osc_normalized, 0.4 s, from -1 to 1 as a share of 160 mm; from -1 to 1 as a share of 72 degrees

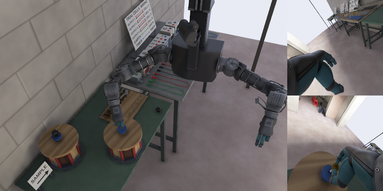R 696 -254 240, 1 -1 -100, 81 58 0, 9, tips 18 30 106, 18 63 108, 7 44 63, -10 43 56. L 546 488 282, -3 2 -100, -100 4 3, 71, tips 15 -4 124, 24 -90 125, 6 -89 125, -10 -41 66. Base. Camera 1488 306 1434, -63 -32 -71, -39 92 -6

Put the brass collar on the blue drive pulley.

[0.001, 0.004, -0.023, 0.004, 0.002, 0.000, 1.00, 0.000, 0.000, 0.000, 0.000, 0.000, 0.000, 0.000, 0.000, 0.000, 0.000, 0.000, 0.000, 0.000, 0.000, 0.000, 0.000, 0.000, 0.000, -0.47, 0.000, 0.000, 0.000, 0.000, 0.000, 0.000, 0.000, 0.000, 0.000, 0.000, 0.000, 0.000, 0.000, 0.000, 0.000]
